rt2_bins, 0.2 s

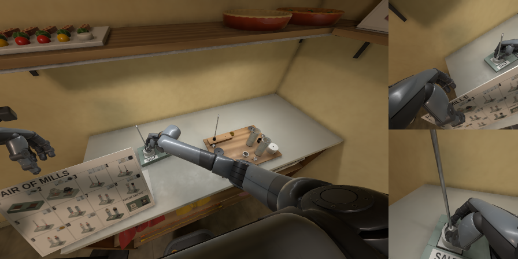R 608 114 65, -17 59 -79, 98 16 -10, 3, tips 19 31 122, 24 55 125, 6 45 64, -14 43 56. L 431 355 339, -33 -9 -94, -90 -26 35, 59, tips 17 -9 124, 27 -85 125, 6 -85 125, -16 -85 121. Base. Head -16 47. Camera 123 -23 678, 66 -19 -73, -28 -96 0

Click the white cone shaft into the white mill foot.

0 128 128 124 128 128 128 255 128 128 128 128 128 128 128 128 128 128 128 128 125 127 128 128 127 128 96 128 128 128 128 128 128 128 128 128 128 128 128 128 128 128 128 128
